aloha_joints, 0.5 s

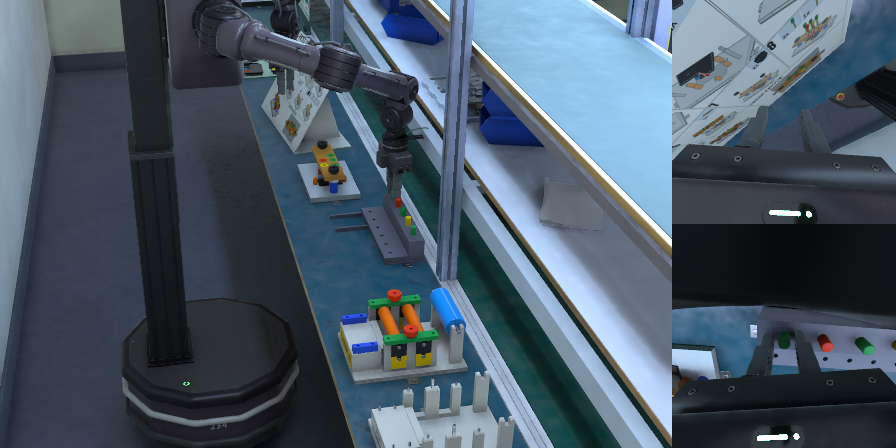R joints 82 42 -110 87 -65 -5 125, 490 -233 78, 0 0 -100, 17 -99 0, 25. L joints 106 90 -125 130 -75 -12 -92, 301 345 158, -1 0 -100, -64 -76 0, 37. Torso joints 774. Base. Camera -104 -2467 1238, 17 86 -48, 98 -19 0
[1.843, 1.568, -2.182, 2.268, -1.308, -0.213, -1.599, 0.34, 1.435, 0.737, -1.914, 1.525, -1.132, -0.082, 2.189, 0.22, 0.774, 0.000, 0.000, 0.000]

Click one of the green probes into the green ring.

[1.843, 1.568, -2.182, 2.268, -1.308, -0.213, -1.600, 0.34, 1.429, 0.736, -1.916, 1.520, -1.124, -0.086, 2.186, 0.00, 0.774, 0.000, 0.000, 0.000]
